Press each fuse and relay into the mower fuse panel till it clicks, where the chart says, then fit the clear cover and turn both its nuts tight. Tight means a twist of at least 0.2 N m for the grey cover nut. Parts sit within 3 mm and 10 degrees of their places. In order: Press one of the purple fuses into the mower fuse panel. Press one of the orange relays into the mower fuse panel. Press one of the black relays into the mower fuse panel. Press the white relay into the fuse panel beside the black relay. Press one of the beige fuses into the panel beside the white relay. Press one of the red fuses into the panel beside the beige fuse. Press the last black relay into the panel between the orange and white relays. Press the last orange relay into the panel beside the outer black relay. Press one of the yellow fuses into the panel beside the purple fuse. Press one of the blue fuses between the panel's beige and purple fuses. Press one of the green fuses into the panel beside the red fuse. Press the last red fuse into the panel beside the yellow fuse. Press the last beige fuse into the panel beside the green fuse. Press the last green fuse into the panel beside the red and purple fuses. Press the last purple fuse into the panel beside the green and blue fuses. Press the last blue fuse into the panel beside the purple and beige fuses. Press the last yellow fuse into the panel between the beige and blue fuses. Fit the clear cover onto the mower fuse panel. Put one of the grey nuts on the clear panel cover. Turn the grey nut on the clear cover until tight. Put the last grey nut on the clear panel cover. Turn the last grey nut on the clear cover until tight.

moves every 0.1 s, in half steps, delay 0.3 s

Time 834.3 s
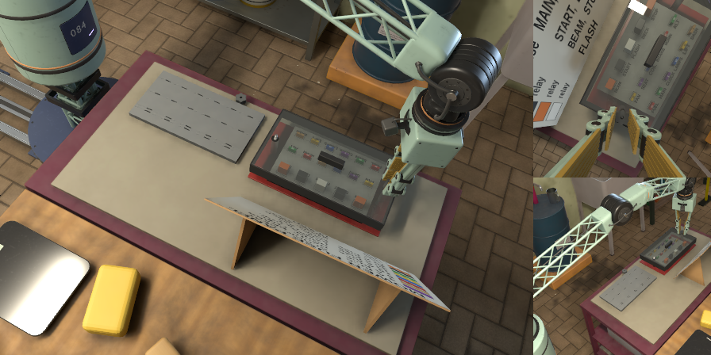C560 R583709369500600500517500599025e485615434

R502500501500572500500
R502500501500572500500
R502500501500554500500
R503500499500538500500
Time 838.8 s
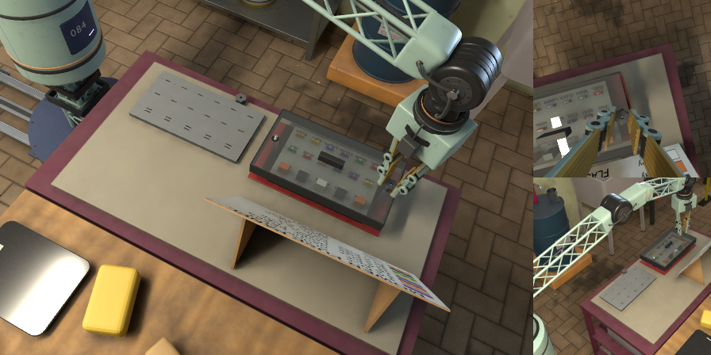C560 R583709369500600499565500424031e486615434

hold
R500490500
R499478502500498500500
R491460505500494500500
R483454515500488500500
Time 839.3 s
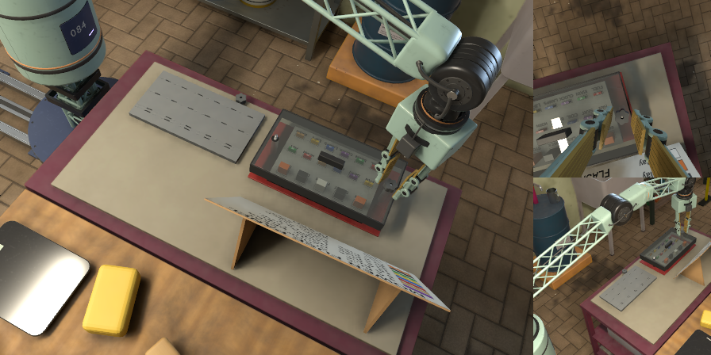C560 R583709369500600500565500424039e486615434

R468462526500480500500
R455476538500470500500
R443488544500464500497
R433494553502458501500
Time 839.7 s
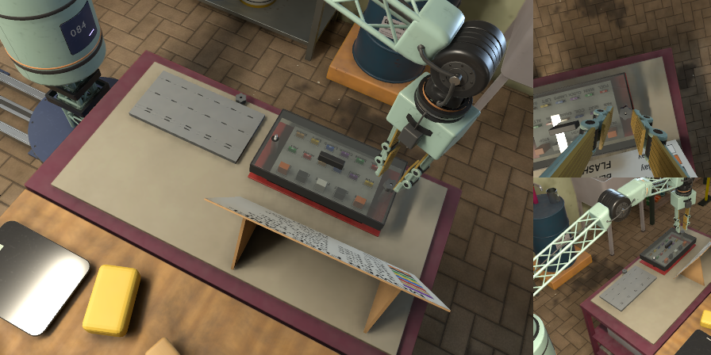C560 R580701371500600499571499429039e482602437

R426502561501452503500
R415506567501446503500
R407506575501440503500
R399508580503436503500
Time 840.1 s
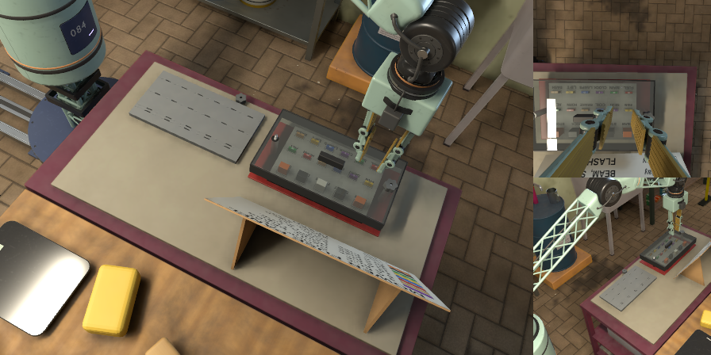C560 R567700382501600499588499453036e473577444

R394510585502432505500
R392510586502432505500
R392510586502430505500
R393512584502432505500
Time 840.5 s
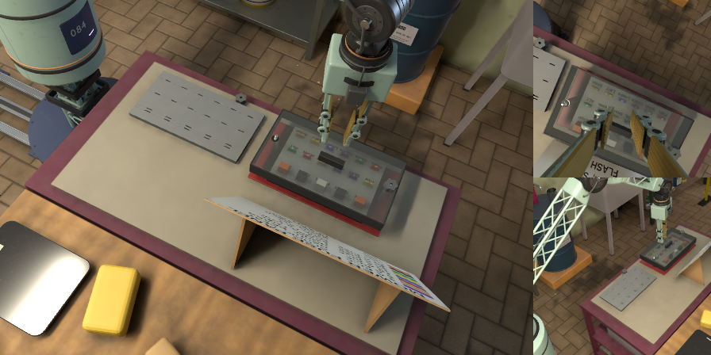C560 R547702398502600498600498497036e461556454

R394512585504432506500
R394512586504430506500
R394512585504430506500
R400516580502434505500
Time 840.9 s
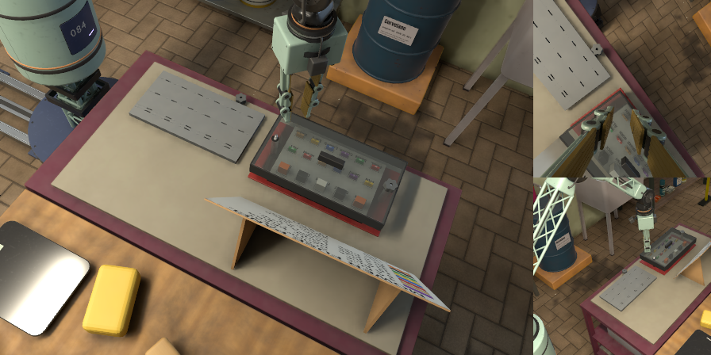C560 R526704416502600498589499545036e450540463

R411524570502444505500
R431534554504456506500
R458544535504472506500
R480548518504486506500
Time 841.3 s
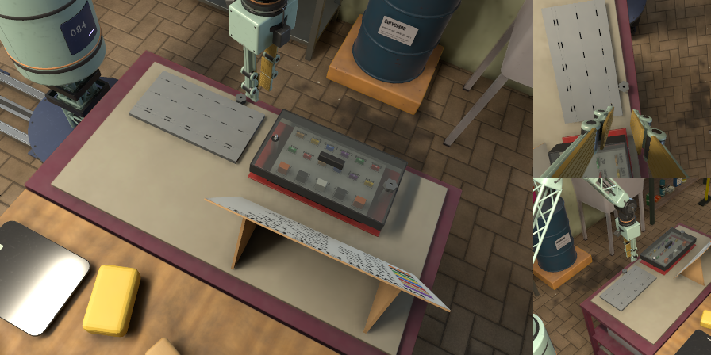C560 R505708433503600498560500580036e441530471

R493538508502494505500
R500522500
hold
R501504498
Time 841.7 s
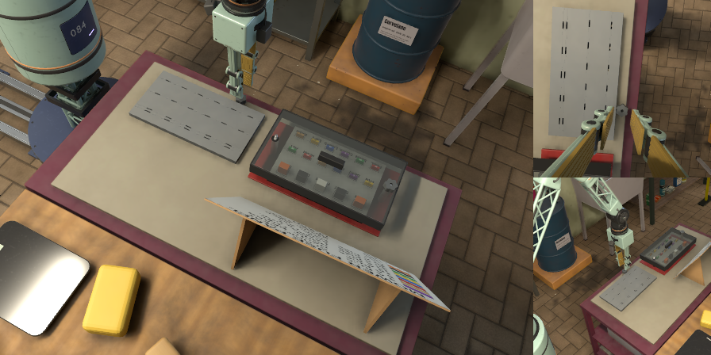C560 R499716438500600499548500588036e444532470

hold
hold
R500506500
R499514502501502498500
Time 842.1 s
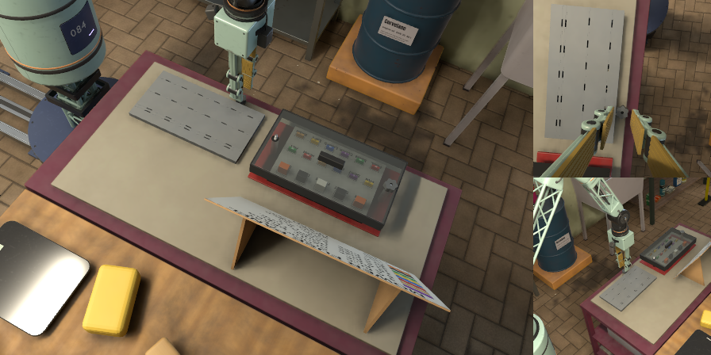C560 R499717438500600500548500588036e445533470

R499524502
R500526500
R501524498
R500518500
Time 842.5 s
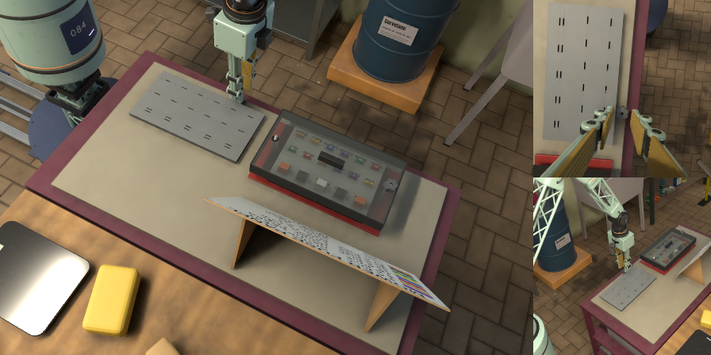C560 R499720438500600500548500587036e446535469

hold
R500502500
hold
R500502500500500500464
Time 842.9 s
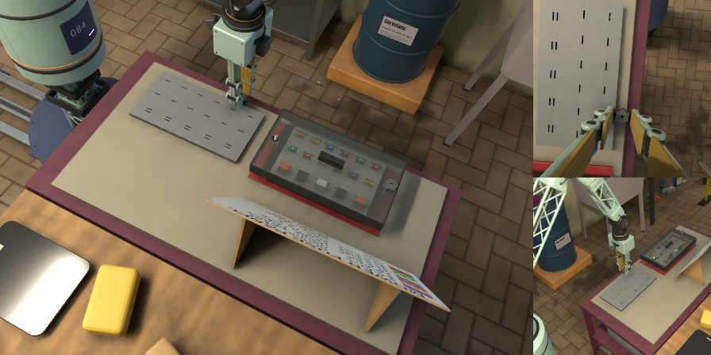C560 R499724438500600500548500587036e448537467

hold
hold
R500500500
hold
hold
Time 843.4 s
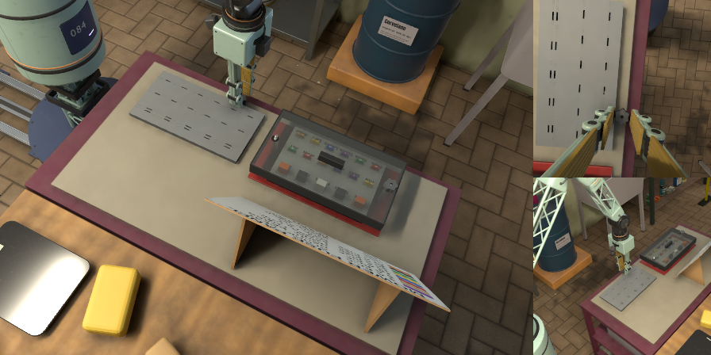C560 R499724438500600500548500588025e448537467

hold
hold
R501492498500498500500
R502484496500494500500
R506474491500480500500
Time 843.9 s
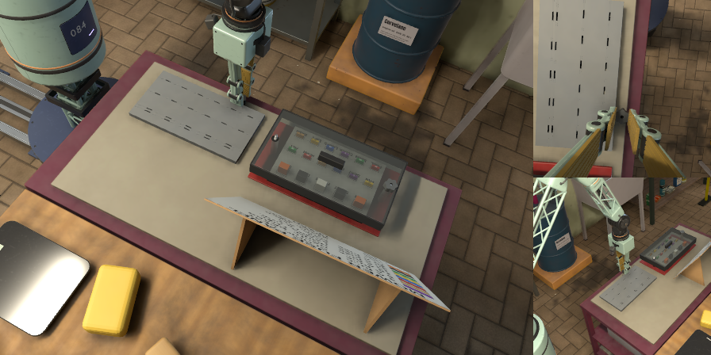C560 R499724438500600500548500588024e448537467

R509470484500464500500
R512468475499446502500
R515472467500432500500
R521476463500422500500
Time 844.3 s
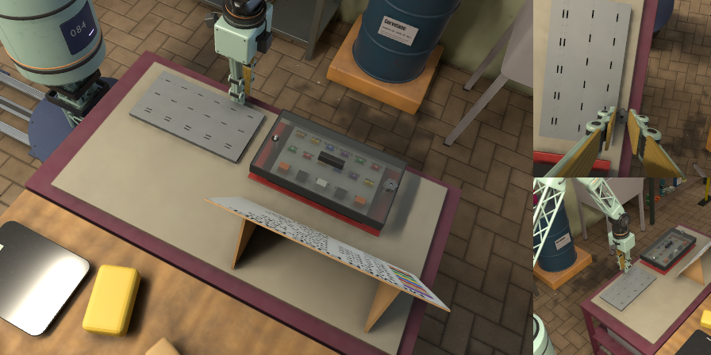C560 R500719436501600500536500593024e446535468

R520476461500418500500
R522476461498418499500
R519476463498418499500
R519476463498416499500
